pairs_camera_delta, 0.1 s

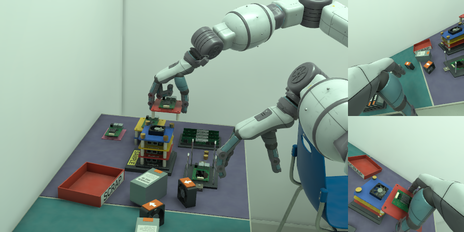R -22 -33 1542, -5 93 36, -99 -9 9, 60, tips 22 3 154, 21 111 155, 9 55 80. L 187 127 1129, -5 93 36, 99 0 16, 119, tips 22 14 152, 30 -130 154, 6 -130 154. Camera 695, 5 -93 -36

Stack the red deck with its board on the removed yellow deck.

R: position x=-29 y=-15 z=+43 rotation rx=+0.2 ry=+0.0 rz=+0.4 grip=-15 thumb thumb_x=+1 thumb_y=+30 thumb_z=-1 index index_x=+2 index_y=-29 index_z=-1 middle middle_x=+0 middle_y=+0 middle_z=+0 | L: position x=+0 y=+0 z=+0
